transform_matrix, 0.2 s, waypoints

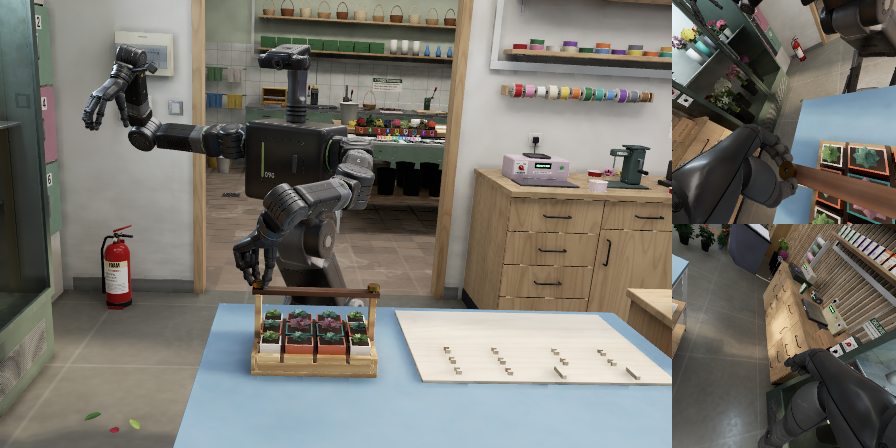R 326 -439 446, 0 0 -100, 100 0 0, 96, tips 15 -12 123, 21 106 124, 4 106 125, -13 107 122, -28 104 102. L 565 262 179, -1 0 -100, 32 95 0, 20, tips 16 -28 124, 24 -63 126, 6 -64 126, -10 -43 56, -22 -42 51. Base. Camera 1631 989 657, -86 -44 -26, -46 88 5
right matrix: 0.002 1.000 0.002 0.326 1.000 -0.002 0.000 -0.439 0.000 0.002 -1.000 0.446; gripper: 0.096; thumb: 0.015 -0.012 0.123; index: 0.021 0.106 0.124; middle: 0.004 0.106 0.125; ring: -0.013 0.107 0.122; little: -0.028 0.104 0.102
left matrix: -0.948 0.320 -0.006 0.565 0.320 0.948 0.001 0.262 0.006 -0.001 -1.000 0.179; gripper: 0.020; thumb: 0.016 -0.028 0.124; index: 0.024 -0.063 0.126; middle: 0.006 -0.064 0.126; ring: -0.010 -0.043 0.056; little: -0.022 -0.042 0.051
base: 0.000 0.000 0.000

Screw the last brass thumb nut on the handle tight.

right matrix: 0.002 1.000 0.001 0.327 1.000 -0.002 0.001 -0.439 0.001 0.001 -1.000 0.445
left matrix: -0.939 0.344 -0.007 0.566 0.344 0.939 0.002 0.262 0.007 -0.001 -1.000 0.179; gripper: 0.006; thumb: 0.016 -0.030 0.124; index: 0.024 -0.062 0.126; middle: 0.006 -0.063 0.126; ring: -0.010 -0.042 0.056; little: -0.021 -0.042 0.051
